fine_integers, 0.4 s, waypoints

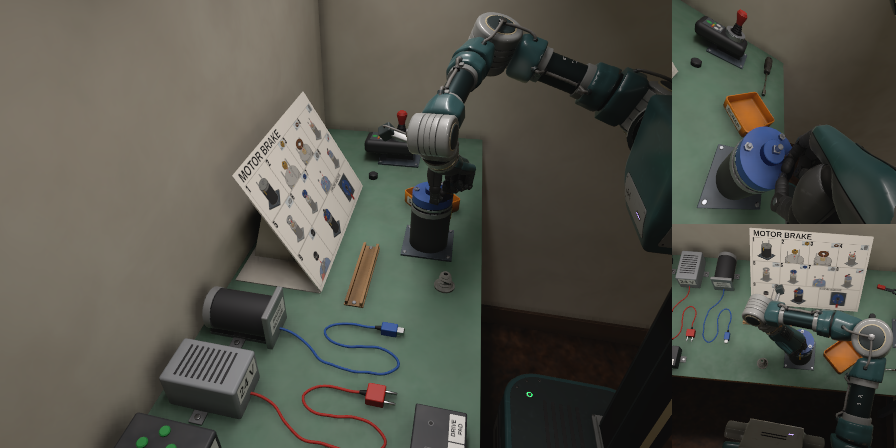R 444 -13 142, 0 0 -100, -35 -94 0, 0, tips 18 35 108, 18 57 109, 7 44 74, -10 40 66, -21 39 60. Base. Camera 422 813 682, 24 -77 -59, -96 -26 -4
44358,-1336,14181,30882,-5595,73,8,1779,3502,10754,1836,5652,10884,659,4367,7398,-1000,3997,6614,-2145,3925,5960,0,0,0

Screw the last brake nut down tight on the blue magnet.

44423,-1112,14063,27436,-15337,142,0,1793,4293,10334,1958,4930,10406,661,4375,6930,-996,4048,6142,-2051,3920,5622,0,-1,-1
